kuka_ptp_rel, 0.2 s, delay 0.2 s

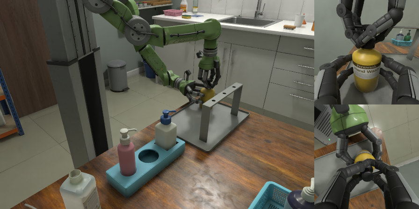R joints -31 20 15 58 150 107 133, 512 77 122, 4 10 -99, 72 69 9, 0, tips 21 3 140, 18 9 147, -18 6 145, -18 -8 146. L joints 1 -8 17 30 -55 61 97, 506 80 63, 87 -48 -8, -48 -88 1, 59, tips 18 37 146, 18 -37 147, -18 -37 146, -18 37 146. Torso joints 833. Base. Camera 555 -919 558, -25 84 -48, 96 27 -2

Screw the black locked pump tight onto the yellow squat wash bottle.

R: GRIP(26.8)
R: SET_thumb({thumb_x 0.1, thumb_y -14.2, thumb_z 3.8})
R: SET_index({index_x 0.0, index_y 21.1, index_z 6.0})
R: SET_middle({middle_x 0.0, middle_y 20.6, middle_z 6.1})
R: SET_ring({ring_x 0.0, ring_y -21.3, ring_z 6.2})
L: GRIP(43.5)
